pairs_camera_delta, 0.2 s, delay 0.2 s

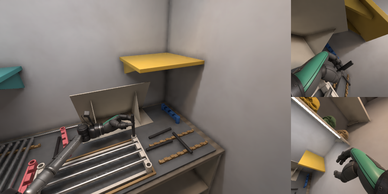R 211 -307 42, -5 41 91, -11 -91 40, 27, tips 15 26 124, 24 68 125, 6 68 125, -10 40 67, -21 39 59. L -69 128 641, 96 10 -26, -28 46 -85, 8, tips 17 -37 123, 23 -60 124, 7 -59 124, -10 -43 56, -22 -42 51. Base. Head 22 23. Camera 533, -2 -90 -44

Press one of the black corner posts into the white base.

R: position x=+0 y=+0 z=+2 rotation rx=-0.1 ry=+0.0 rz=+0.0 grip=-1 thumb thumb_x=+0 thumb_y=+0 thumb_z=+0 index index_x=+0 index_y=+0 index_z=+0 middle middle_x=+0 middle_y=+0 middle_z=+0 ring ring_x=+0 ring_y=+0 ring_z=-1 little little_x=+0 little_y=+0 little_z=-1 | L: position x=+0 y=+6 z=+3 rotation rx=-0.3 ry=-0.2 rz=+0.4 grip=-8 thumb thumb_x=+6 thumb_y=-47 thumb_z=-33 index index_x=-4 index_y=+27 index_z=-14 middle middle_x=-2 middle_y=+26 middle_z=-16 ring ring_x=+0 ring_y=+0 ring_z=+0 little little_x=+0 little_y=+0 little_z=+0 | base forward=+0 left=+0 turn_left=+0.0
